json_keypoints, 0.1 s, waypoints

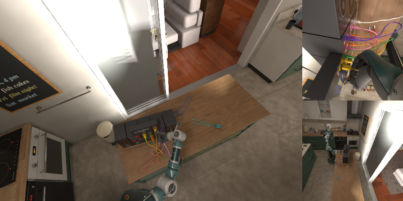R 592 -349 1146, 30 95 3, -13 7 -99, 0, tips 18 34 106, 19 53 108, 7 43 70, -10 40 62, -21 40 56. Base. Camera 236 -470 2213, 53 11 -84, -2 -99 -14
{"arm": {"points": [555.4, -462.9, 1142.4, 593.1, -349.4, 1155.8, 590.5, -347.9, 1136.0], "thumb": [17.8, 34.0, 106.4], "index": [19.1, 53.4, 107.9], "middle": [6.6, 43.2, 69.8], "ring": [-9.8, 40.3, 61.9], "little": [-20.8, 39.9, 55.8]}, "base": [0.0, 0.0, 0.000]}

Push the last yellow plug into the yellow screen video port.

{"arm": {"points": [557.6, -465.6, 1144.5, 595.0, -352.0, 1158.1, 592.3, -350.5, 1138.0], "thumb": [17.8, 36.6, 105.0], "index": [19.3, 48.2, 106.2], "middle": [6.6, 44.2, 66.7], "ring": [-9.8, 41.3, 59.1], "little": [-20.9, 40.9, 53.2]}, "base": [0.4, 0.0, 0.000]}
